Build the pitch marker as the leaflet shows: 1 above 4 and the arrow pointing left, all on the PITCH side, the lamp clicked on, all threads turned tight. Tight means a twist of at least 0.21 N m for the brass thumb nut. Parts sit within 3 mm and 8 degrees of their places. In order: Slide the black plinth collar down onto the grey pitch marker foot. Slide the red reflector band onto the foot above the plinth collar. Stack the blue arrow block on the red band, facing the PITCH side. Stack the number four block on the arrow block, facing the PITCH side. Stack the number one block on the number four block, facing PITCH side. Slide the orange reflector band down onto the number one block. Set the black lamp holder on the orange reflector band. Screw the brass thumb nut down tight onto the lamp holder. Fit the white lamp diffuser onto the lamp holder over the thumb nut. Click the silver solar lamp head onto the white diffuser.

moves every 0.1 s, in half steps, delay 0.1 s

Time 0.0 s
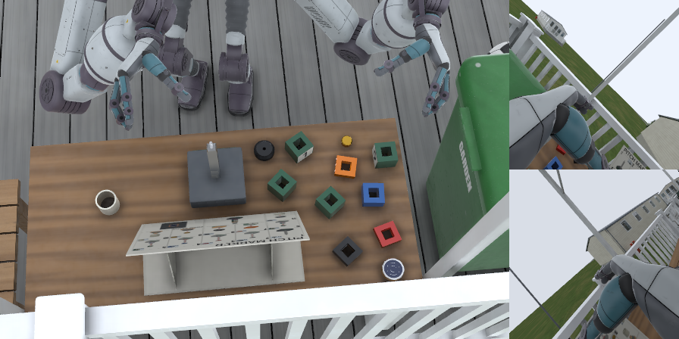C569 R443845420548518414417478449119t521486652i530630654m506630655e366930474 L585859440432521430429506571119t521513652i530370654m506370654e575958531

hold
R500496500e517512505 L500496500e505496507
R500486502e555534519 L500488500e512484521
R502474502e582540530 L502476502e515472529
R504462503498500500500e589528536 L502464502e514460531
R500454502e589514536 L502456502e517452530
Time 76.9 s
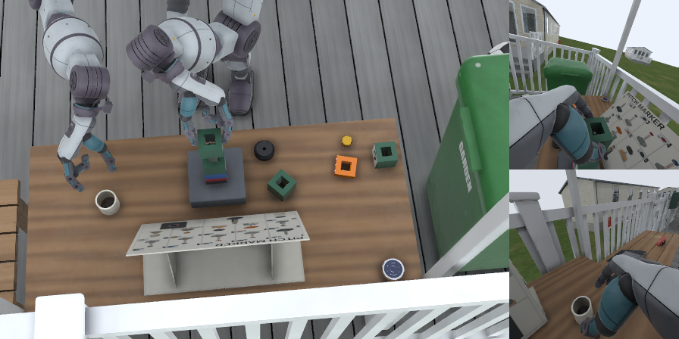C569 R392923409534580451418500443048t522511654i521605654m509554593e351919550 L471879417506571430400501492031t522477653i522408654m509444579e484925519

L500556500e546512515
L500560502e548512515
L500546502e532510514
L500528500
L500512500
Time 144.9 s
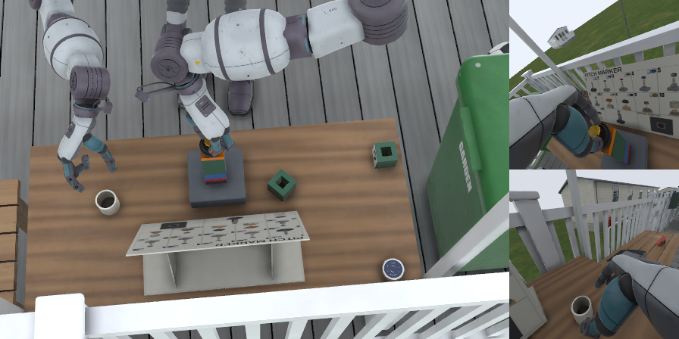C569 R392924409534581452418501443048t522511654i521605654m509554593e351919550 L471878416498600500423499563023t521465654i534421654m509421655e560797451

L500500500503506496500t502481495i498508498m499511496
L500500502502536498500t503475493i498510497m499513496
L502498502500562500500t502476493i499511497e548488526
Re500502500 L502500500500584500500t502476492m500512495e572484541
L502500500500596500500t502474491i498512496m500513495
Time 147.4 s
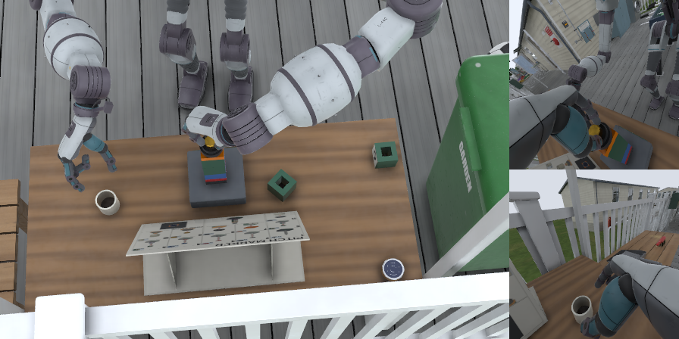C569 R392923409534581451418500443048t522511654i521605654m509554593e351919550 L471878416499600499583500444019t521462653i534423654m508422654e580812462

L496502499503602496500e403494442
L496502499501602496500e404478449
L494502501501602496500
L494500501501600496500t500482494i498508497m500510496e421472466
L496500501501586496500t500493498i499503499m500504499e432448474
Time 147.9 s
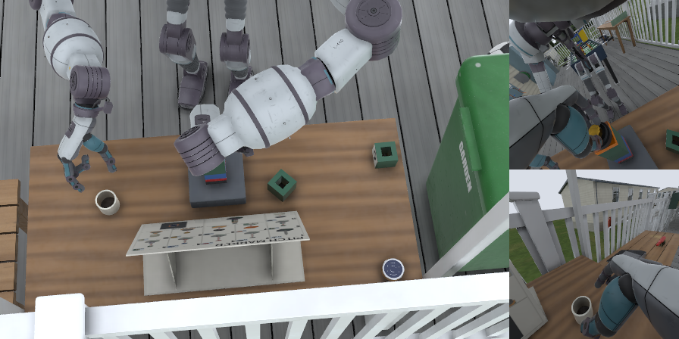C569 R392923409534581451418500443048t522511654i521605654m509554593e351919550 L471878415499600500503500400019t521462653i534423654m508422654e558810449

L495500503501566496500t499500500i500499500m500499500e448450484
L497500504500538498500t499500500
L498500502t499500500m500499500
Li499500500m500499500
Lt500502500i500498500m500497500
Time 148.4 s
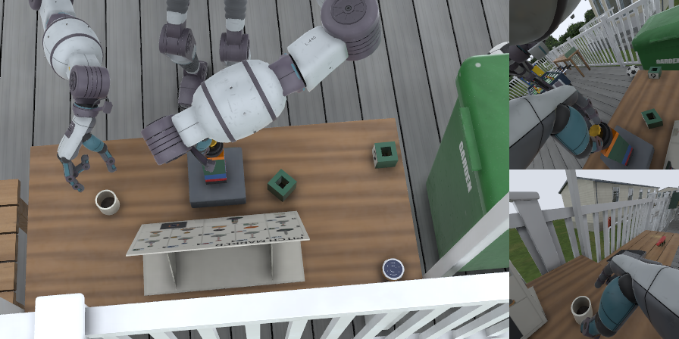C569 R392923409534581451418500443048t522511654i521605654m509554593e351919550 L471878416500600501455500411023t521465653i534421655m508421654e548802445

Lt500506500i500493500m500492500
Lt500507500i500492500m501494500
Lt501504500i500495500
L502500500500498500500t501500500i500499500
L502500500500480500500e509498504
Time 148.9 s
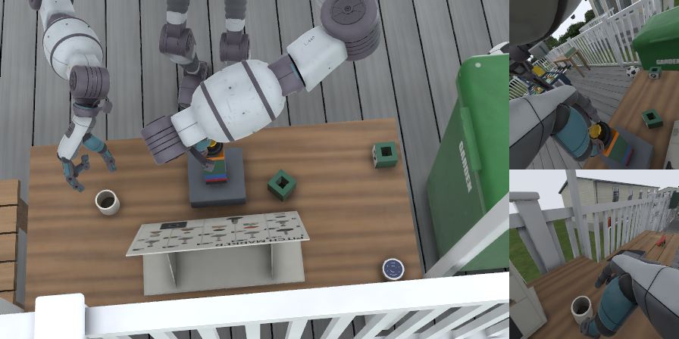C569 R392923409534581451418500443048t522511654i521605654m509554593e351919550 L470878416500600500455500411037t521471653i534413655m509414654e547802445

L500500500500456500500
L502500498500428500500e538506514
L502502498500406500500
L504500499498396502500e579506534
L504500501500396502500e589502544
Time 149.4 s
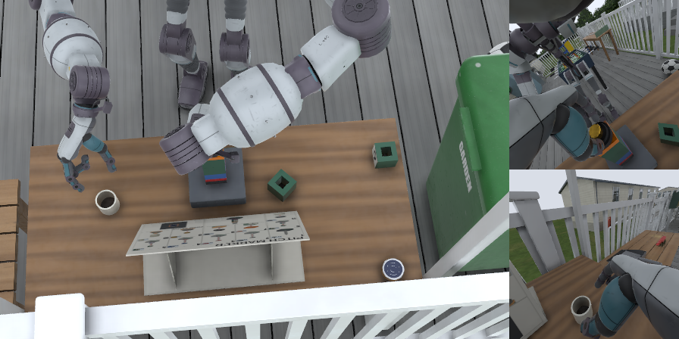C569 R392923409534581451418500443048t522511654i521605654m509554593e351919550 L471878415501600500504500400036t521470653i534414655m509414654e555803448

L502498500499396504500e592498551
L502498500499394504500
L504500503499394504500e592488563
L504500503499396504500
L502496500497406504500e568474558
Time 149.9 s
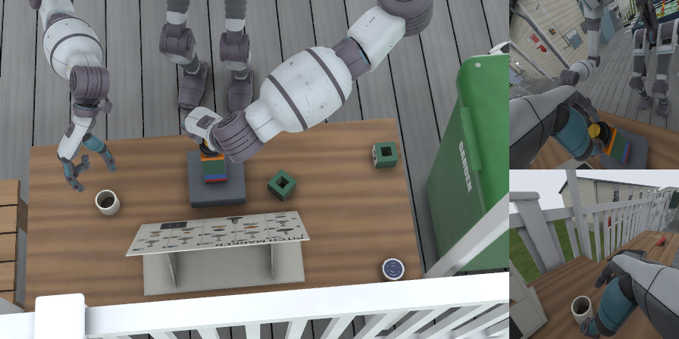C569 R392923409534581451418500443048t522511654i521605654m509554593e351919550 L471879415502600501585499448036t521470653i534414655m509414654e578802461

L500498502497418504500
L500498502497428504500e537460540
L500498502497438504500
L500496502498446502500
L500500502498452502500e505454517
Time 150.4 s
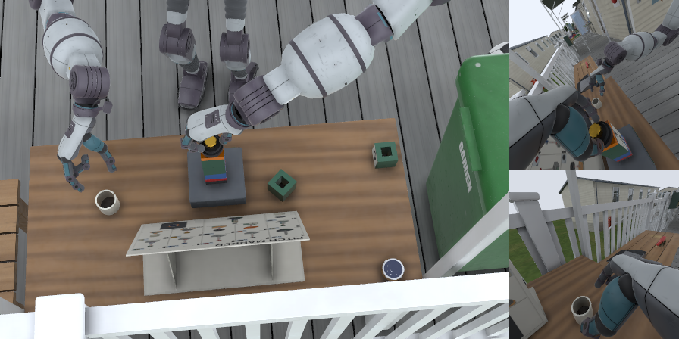C569 R392923409534580451418500443048t522511654i521605654m509554593e351919550 L471878416501600501597499525036t521470653i534414655m509414654e590790474

L500500502498452500500e502462513
L500500502498450500500e508494510
L500500502498450500500e511526504
L500500500498450500500e516546501
L500498500498448500500e509554494
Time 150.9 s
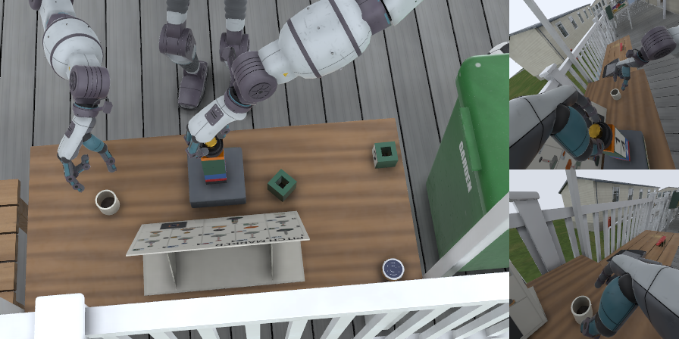C569 R392923409534581451418500443048t522511654i521605654m509554593e351919550 L471878416500600501579499562036t521470653i534414655m509414654e591788475

L498500500498440500500
L498500500496430499500
L496498499496424497500
L496500501498416498500e439498447
L498500502498406498500e422486438
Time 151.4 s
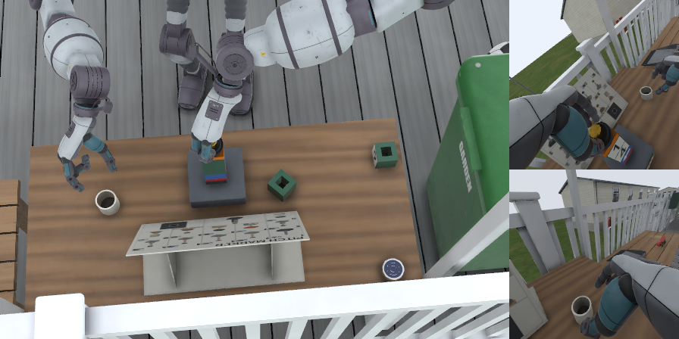C569 R392923409534581451418500443048t522511654i521605654m509554593e351919550 L471878416499600501530499595036t521470653i534414655m509414654e589796471

L498500502498400498500
L496498499499396496500t500498500i500501500m500501500e394496428
L498504502501396494500t500495500i500505500m500505500e391500434
Re498502500 L496498501501398494500t500492500i500508500m500508500e395494443
L496496501499414494500t500495500i500505500m500505500e412490458
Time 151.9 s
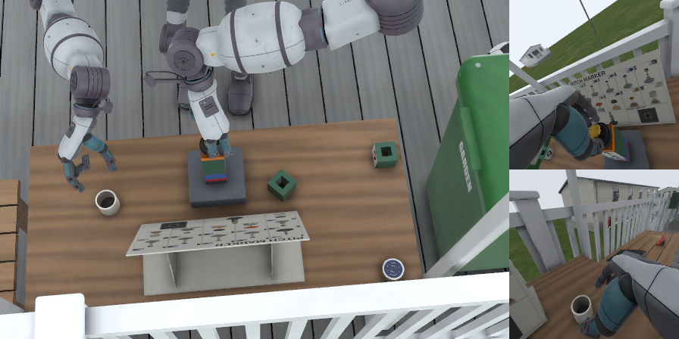C569 R392924409534581452418500443048t522511654i521605654m509554593e351919551 L471878416498600501441498581032t522468653i534415655m509416654e566796455

Re500506500 L500504502501436494500t500501500i500505500m500505500
L498494498501462496500t500497499i499502499m500502499e464498485
L502506502503488496500t502483495i499508497m500508496
L500496502500518498500t503471490i498513495m499512494
L500502502500546498500t503473491i498511497m499512495
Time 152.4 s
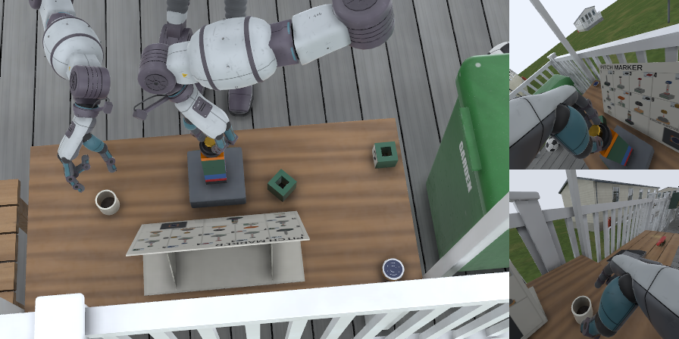C569 R392923408534580451418500443048t522511654i521605654m509554593e351918550 L471878416500600500410500543022t521464653i534422654m509421654e553795449

L502498500500574500500e558488528
L504500501502596502500t502472490i498513496m500513495e583484545
L504500501502606502500t503469489i498514495m500514494
L504500499500608502500e605498565
Re500502500 L504500499500604502500
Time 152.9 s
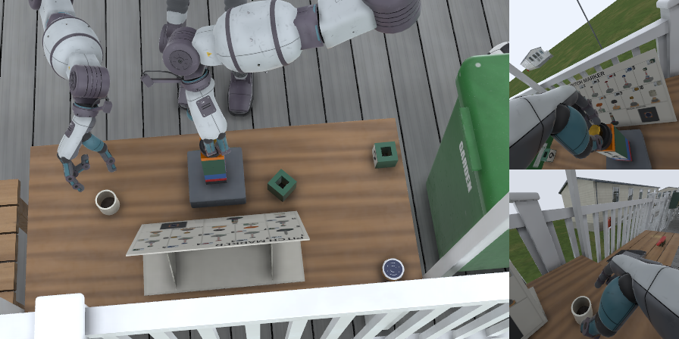C569 R392922409534580451418500443048t522511654i521605654m509554593e351919550 L471878416501600501460500592020t522462653i534423654m508422654e569793457

L504500499502600502500t502470489i498513496
L502500498501592504500
L502502498501580504500t501471490i498513496m500513495
L502502498502572502500t501472490m500512495e540502534
L502502498502566502500t501473490i497512496
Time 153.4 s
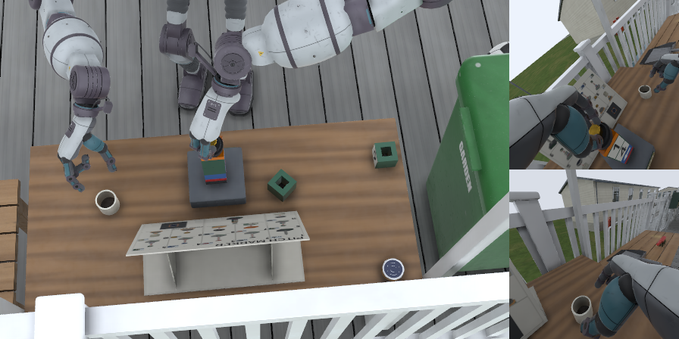C569 R392923409534581451418500443048t522511654i521605654m509554593e351919550 L471878416501600500546499589019t523462653i534423654m509422654e590794472

L502502498502560502500t500474491
L502502498504556503500i498512496
L503502496504554503500
L500502498502554500500e499526494
L500502498502556500500e500552490
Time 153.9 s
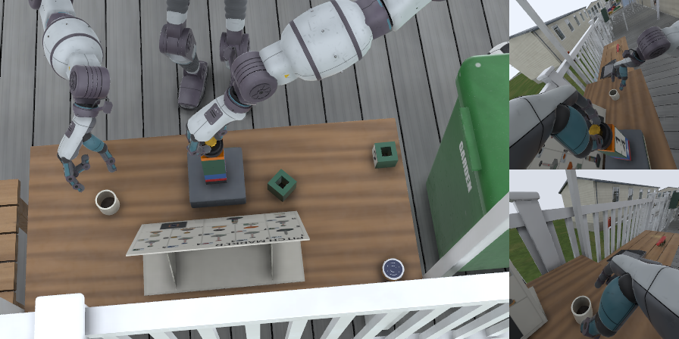C569 R392923409534581451418500443048t522511654i521605654m509554593e351919550 L471878416501600500586500550020t522462653i534423654m509422654e593794476

L500502498504558503500e495568485
L500502498504558503500e486564479
L500504498502566500500
L498504500502574498500
L498504500502584498500e444522450
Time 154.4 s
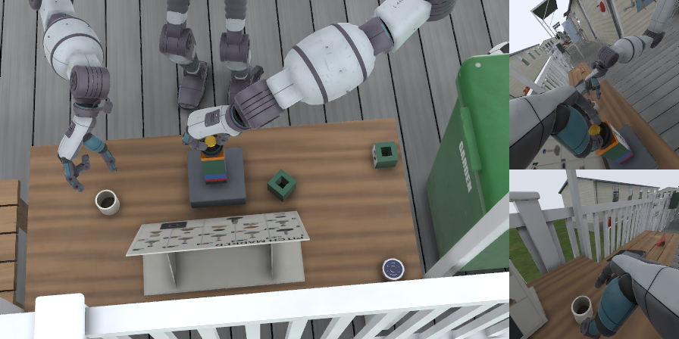C569 R392923409534581451418500443048t522511654i521605654m509554593e351919550 L471878416500600499599500490019t522462653i534423654m509422654e588810469

L498504500504596499500
L498502500504604499500e413514434
L498502500502608498500
L496502501503600496500e407500443
L498502502503580496500e423482456
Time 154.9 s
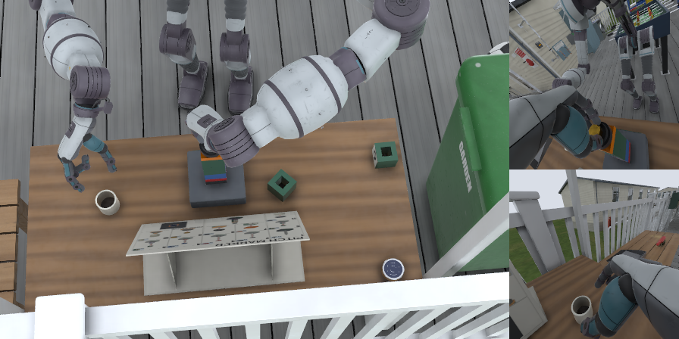C569 R392923409534581451418500443048t522511654i521605654m509554593e351919550 L471878415499600499560500420019t522462653i534423654m509422654e572814457

L498502502503556496500
L500500502501528496500
Lt496473490m499510496
hold
hold
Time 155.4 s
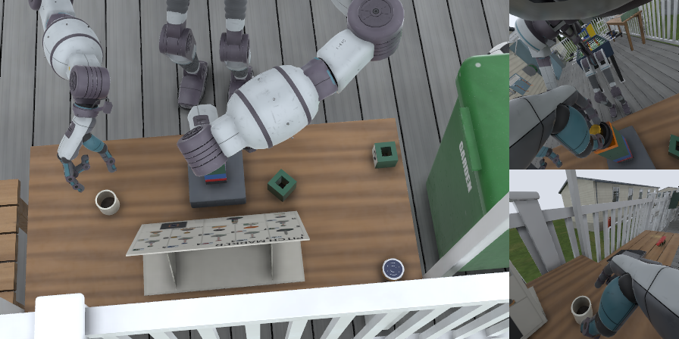C569 R392923409534581451418500443048t522511654i521605654m509554593e351919550 L471878415500600500521500402019t526462653i534422654m508424653e561811450

L500500502502520500500e483494493
L500500502502538500500
L498500502500544500500t495473490m501510496
L499500504500544498500
L499500504500546498500t493474491i498514496e466494485
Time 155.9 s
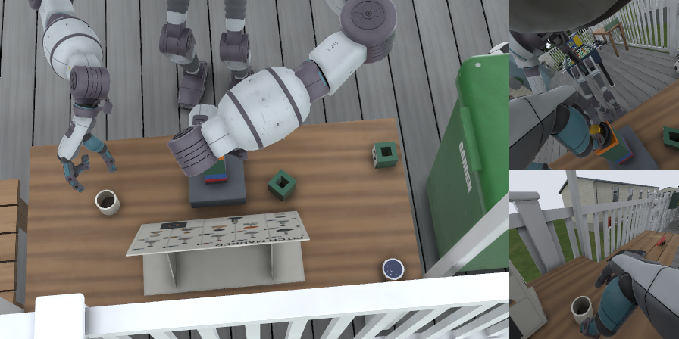C569 R392923409534581451418500443048t522511654i521605654m509554593e351919550 L471878415499600500501500400018t526461653i534422654m508424653e557811448

L500500502500544498500e468476488
L502500502500528500500
Lt490475491i498514496m500507497
hold
Lt489476491i498513496
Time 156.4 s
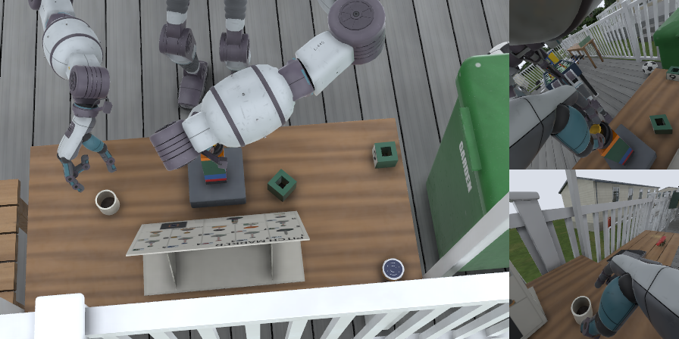C569 R392923409534581451418500443048t522511654i521605654m509554593e351919550 L470878415500600500474500404018t527462653i534421654m508425653e551808446

R500502498 Lt495483495i498509497m501505498
R502514492 Lt497494498i499503499m500502499
R503528482 Lt500501500i500499500m501500500
R505542473 Lm500499500
R510550467 Lt499500500i500499500m500499500
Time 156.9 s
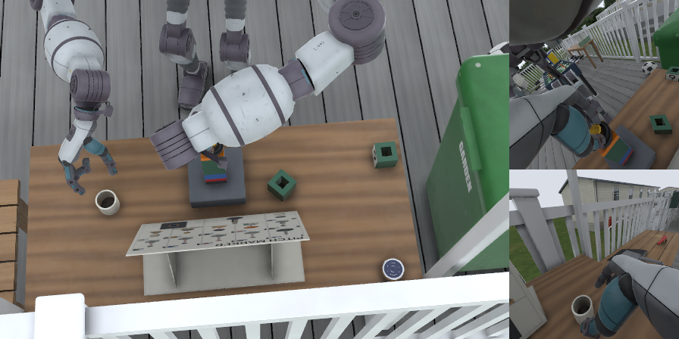C569 R392926407534581452418500443048t522511654i521605654m509554593e352919550 L471878416500600500473500404020t528463653i534421655m508425653e551808446

R514550470e519506485 Lt499500500i500499500m500499500
R515542474t500501500i500498500 Lt499502500i500497500m500497500
R512528482t500505500i500494500 Lt497506500i500494500m500491500
R510518490t500508500i500491500 L500500500t495511500i500491500m501485501
R503510494t500511500i500490500 Lt495510500i499491500
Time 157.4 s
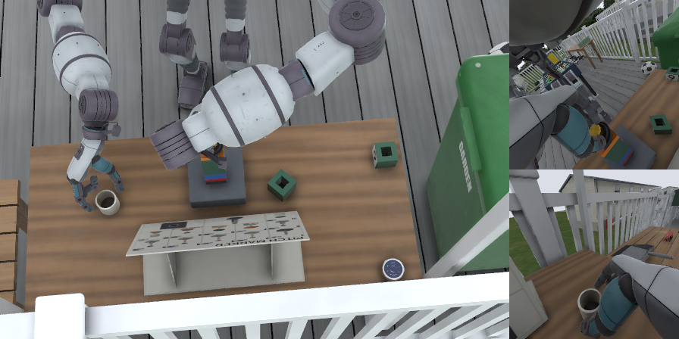C569 R396938399534581452418500443046t522512654i521603654m509554593e357921546 L471878416500600500473500404028t527467653i534417655m508420653e551808446

Rt500511500i501490500 Lt497506500
Rt500509500i501495500 Lm500499500
Rt500503499i500495499 Lt499500500
Rt501515497i502482497m500500497
Rt502527493i504470493m500499496
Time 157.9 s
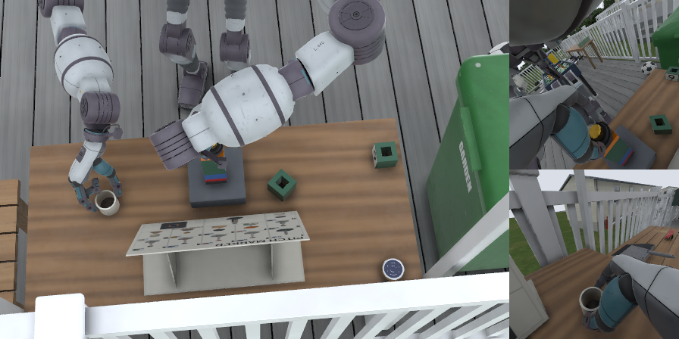C569 R396939399534581451418500443032t522522654i522594655m509554593e358921546 L471878416500600500473500404048t522476653i534408655m509408654e551808446

Rt503532492i505468492m500500496
Rt503535491i505466491m500500496
R500496500m500500496 L500496500e498490500
R500482500t503533492i505467491m500500496 L500480500e498466502
R502462502t503531492i505469491m500500496 L500462500t500502500i500498500m500498500e497450504
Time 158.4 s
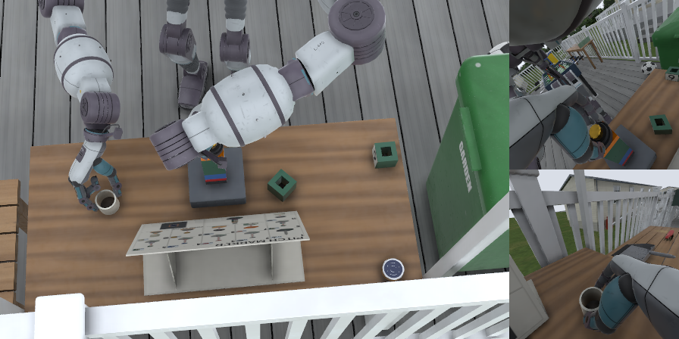C569 R396939399534581451418500443030t522523653i522591654m509554586e358921546 L471878416500600500473500404047t522476653i534408655m509408654e551807446

R513438507500494500500t502529493i504471492m500500496 L506452501500490498500t500505500i500495500m500495500e507458507
R527424509500486500500t502527494i504473494m500500496 L514458503501478496500t500508500i500492500m500492500e517476509
R544420513500478502500t502526494i504474494 L522476502503470496500t500510500i500490500m500490500e526492511
R560422518502472500500m500501498 L526492503503466496500t500509500i500492500m500491500e534496515
R566422519502470500500t502525495i504475494 L526502503503464496500i500495500
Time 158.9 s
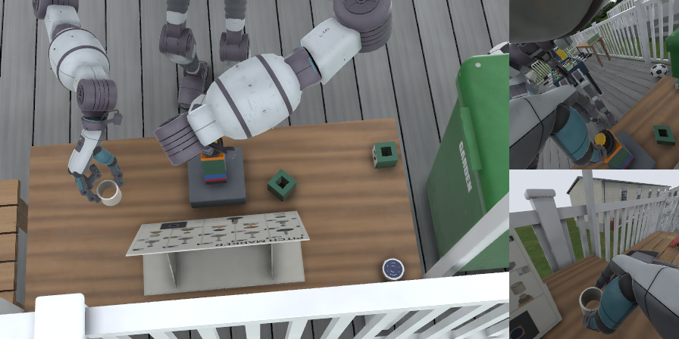C569 R402922401538580454423499436030t522523653i522592655m509554580e354918542 L473868416502600501486501401063t521484653i534400655m509400654e554799448

R563422521500470500500m500501499 L526500503503462496500
R563424521500468498500e481476462 L526500503503462496500
R563422521500468498500e480472455 L526500503501464496500
R566420519500468498500 L524500503503464496500
R566424519502468498500 L526500503503462496500e539498522
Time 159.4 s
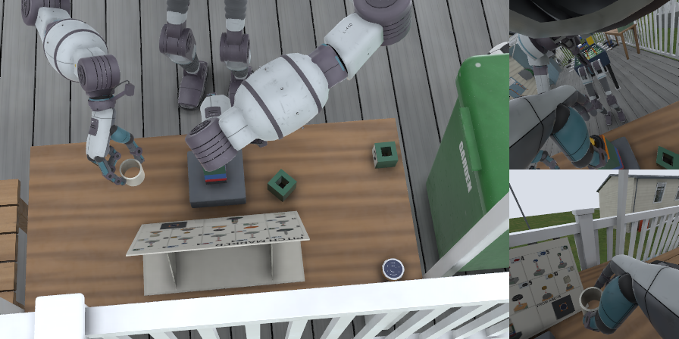C569 R420901407549581466444499417031t522523653i522592655m509556579e350913532 L480868417505600504521503402074t521489653i534395655m509395654e564799453

R566422519500468500500 L528500501503462496500e540496524
R565420521500468500500 L526500503501464496500e542498527
R565422521500468498500 L526500505501464496500e543500529
R566424519502468498500 L526498503502462498500e545498531
R560430516502470498500 L526500503502462498500
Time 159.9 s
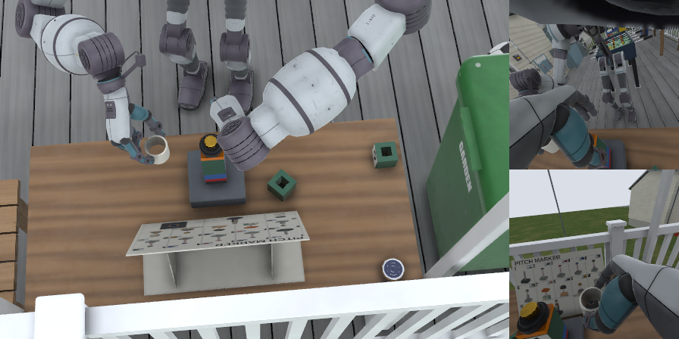C569 R438881413556581482470499405031t522523653i522592655m509556579e351905517 L487868418508599508554503416074t521489653i534395655m509394654e575799460

R552438514500474500500 L528502503503464496500
R539452510500482500500 L528500501501464496500
R525468507500488498500 L526500503501462496500
R513484505 L526500505503462496500e543498539
L526500503502464498500e538496536
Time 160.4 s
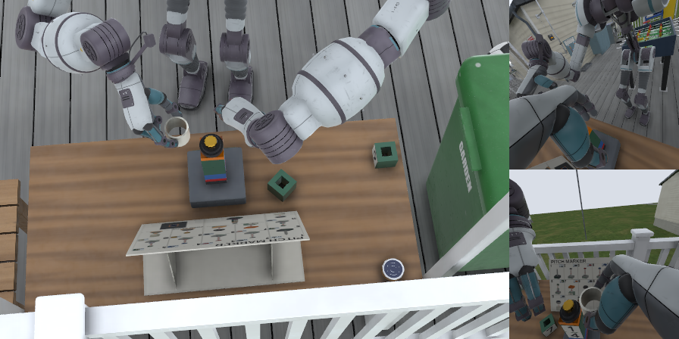C569 R451867417558581494490500401031t522523653i522592655m509556579e355899504 L495868419508599513580502440074t521489653i534395655m509394654e587800468

L526500503502464498500
L528502503502462498500
R500500498 L528500503502462500500
L528498503504464501500
L528500503504464501500e535502541
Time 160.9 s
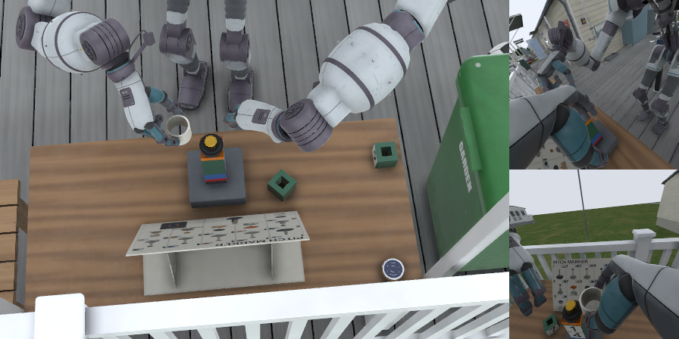C569 R451866417559580494490500400031t522523653i522592655m509556579e355899504 L501868420504598518596501471074t521489653i534395655m509394654e598800479

L528500503504462501500e536498546
L528498503502462502500
L527502505504464503500
L528500503504464503500
Rt503525495i503475494 L528500503504462503500
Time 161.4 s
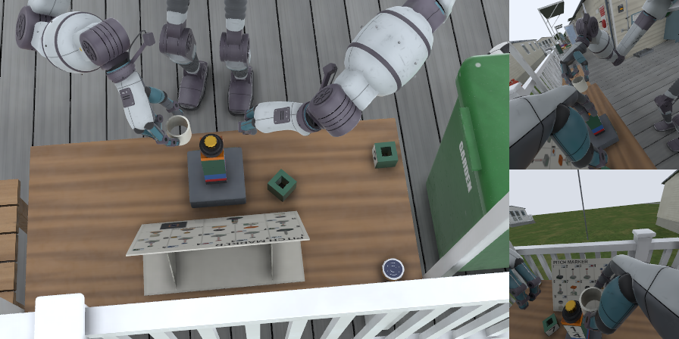C569 R451866417559580494490500400031t522523653i522592655m509556579e355899504 L509868421496597522600503506074t521489653i534395655m509394654e607802492

L528500503504462503500
L528500503504464501500
L527500505504464501500
L527500505504462503500
L527500505504462503500
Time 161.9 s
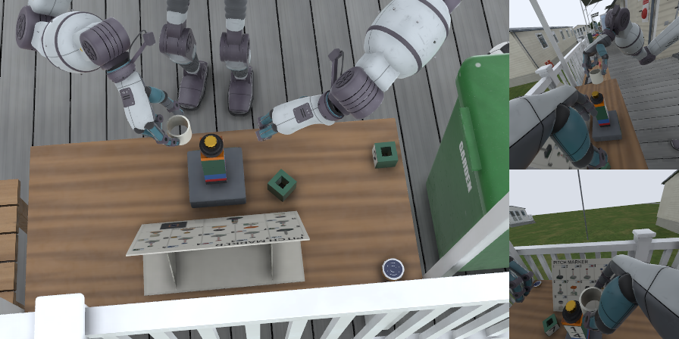C569 R451866417559580494490500400031t523523653i522592654m509556579e355899504 L516868422487596523591503540074t521489653i534395655m509394654e616805505

L530500504504464501500
L527500505504464501500
L527500505504462503500
L527500505502462502500
L527500505502464500500
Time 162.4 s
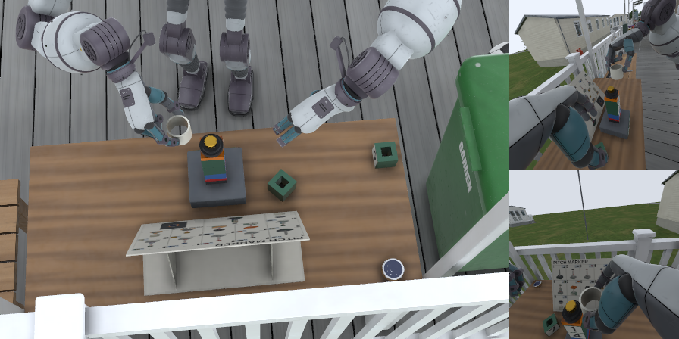C569 R451866417559580494490500400031t523523653i522592654m509556579e355899504 L523868423477595521571502570074t521489653i534395655m509394654e622809520

L526500505504466501500
L524500505504466501500
L520500504502474500500
L514500503500482500500
hold
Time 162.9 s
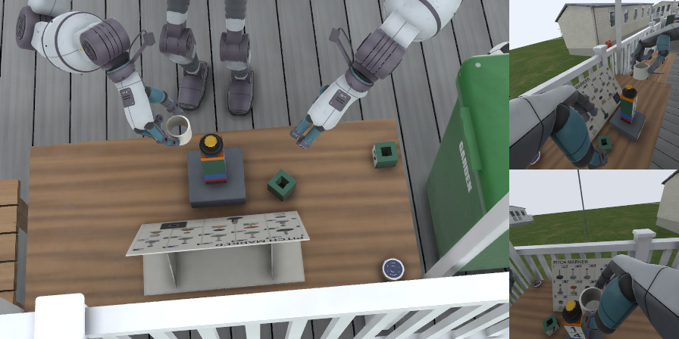C569 R451866417559580494490500400031t523523653i522592654m509556579e355899504 L530868424470594515545500589074t521489653i534395655m509394654e625814532

L502502500500498500500
hold
hold
R519500498
R542500496
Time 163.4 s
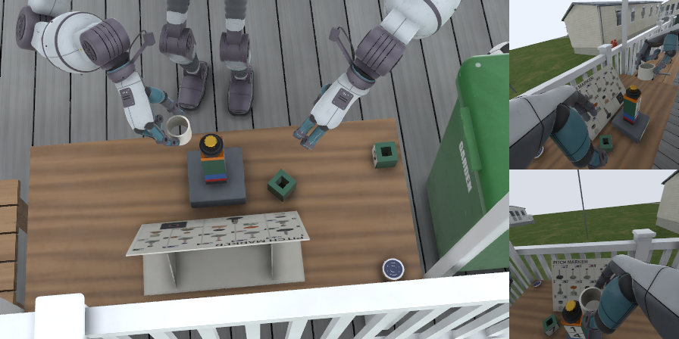C569 R451866417559580494490500400031t523523653i522592654m509556579e355899504 L530868424469594515543500590074t521489653i534395655m509394654e625814532

R565500492 L500500500
R577502491
R563512492
R538524495
R515528499500500500500
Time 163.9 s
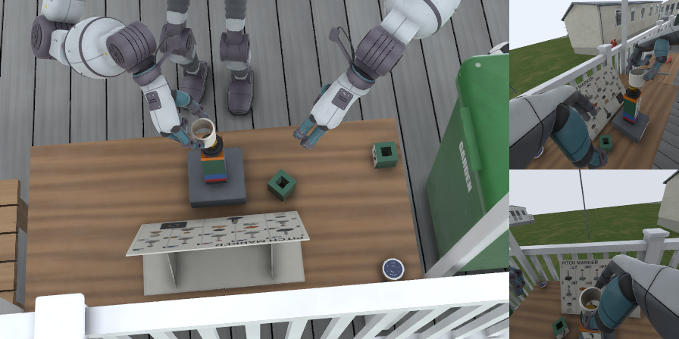C569 R467867415559581495491500400031t523523653i522592654m509556579e367899498 L530868424469594515543500590074t521489653i534395655m509394654e625814532

R502528500
R498524502e489510512
R500522502
R500518500
R500516500
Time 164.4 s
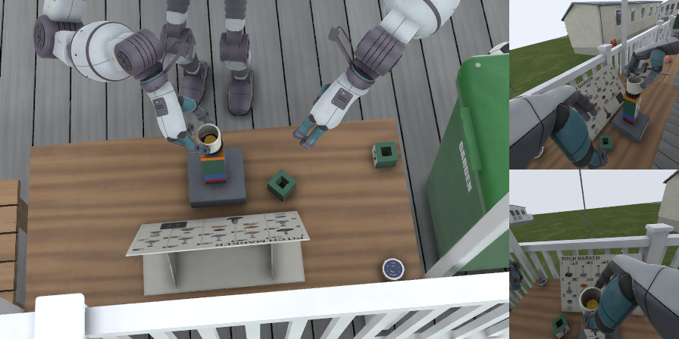C569 R468874415559581495491500400031t523523653i522592654m509556579e367902501 L530868424469594515543500590074t521489653i534395655m509394654e625814532

R500518500
R498518500t500526495i504474494
R498518502
Rt499528494i504472493
R500516500t498527494
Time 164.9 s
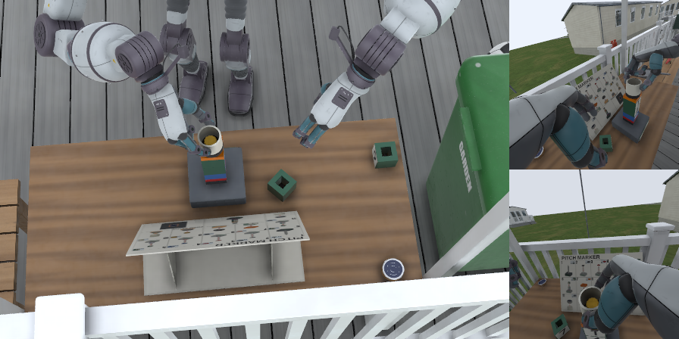C569 R468876415559580494491499400030t525523653i523592654m509556579e366903503 L530868425469594514543500590074t521489653i534395655m509394654e625814532

hold
R500514500
R500510500
R500504500
R500498500
R500496500
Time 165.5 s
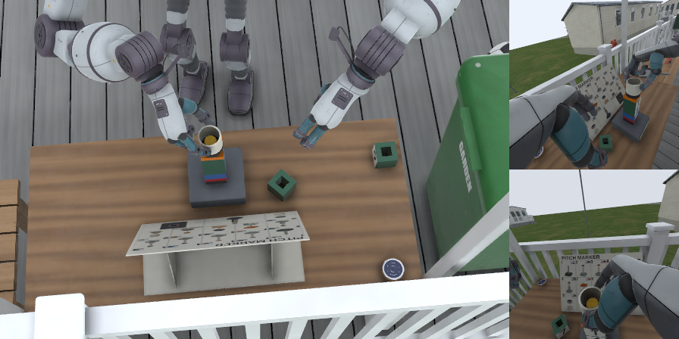C569 R468875415559580494491500400030t524523653i523591654m509556579e366903502 L530868424469594515543500590074t521489653i534395655m509394654e625814532

R498496500
hold
hold
hold
R500498500
Rt500526494i503473493
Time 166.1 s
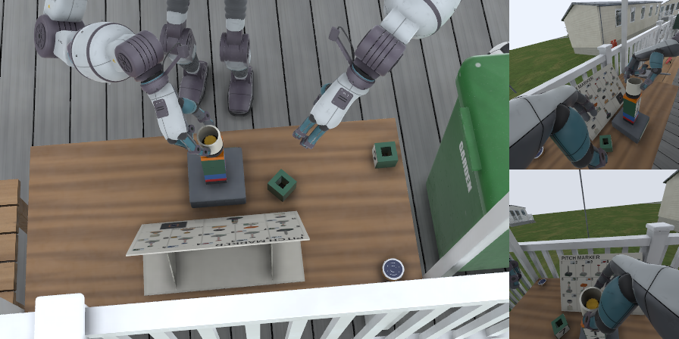C569 R468875415559581495491500400030t522523653i522591654m509556579e367903501 L530868424469594515543500590074t521489653i534395655m509394654e625814532

R500498502
hold
hold
Rt502528494i504473493
hold
R500496500
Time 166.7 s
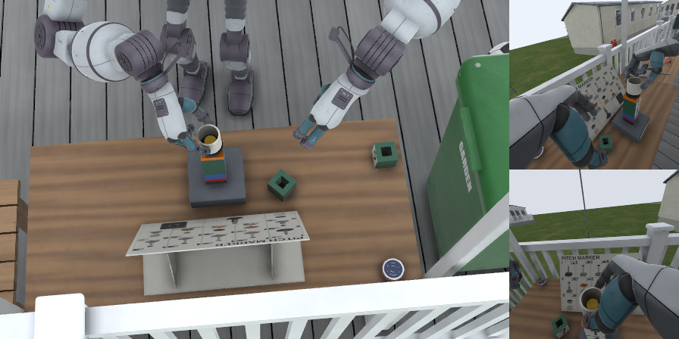C569 R468874415559581495491500400031t521523653i522591654m509556579e367903501 L530868424469594515543500590074t521489653i534395655m509394654e625814532

R500490500
R500488500
R500490500
R500500500
R500510500
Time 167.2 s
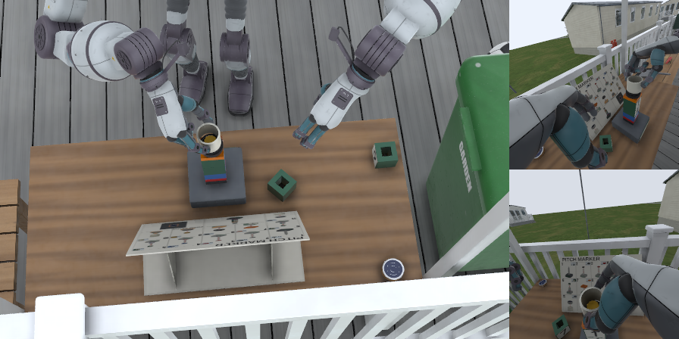C569 R468872415559581494491500400031t521523653i522591654m509556579e367902500 L530868424469594515543500590074t521489653i534395655m509394654e625814532

R500516500
R500514500
R500514500
R500516500
R498518500
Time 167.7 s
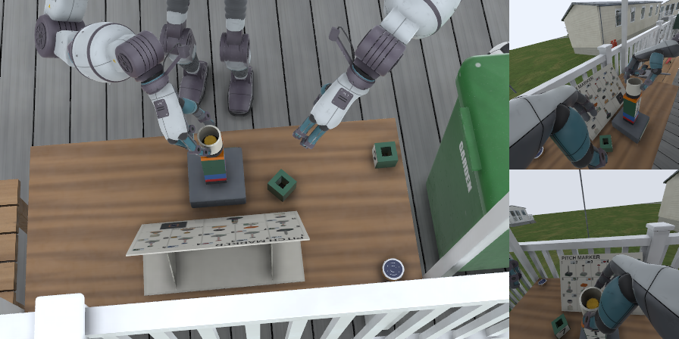C569 R469875415559580494491500400031t523523653i522591654m509556579e367903502 L530868424469594515543500590074t521489653i534395655m509394654e625814532

R498522502
hold
R500520500t500529493i504471493
Rt500530492i504469492
Rt500531492
R498516500
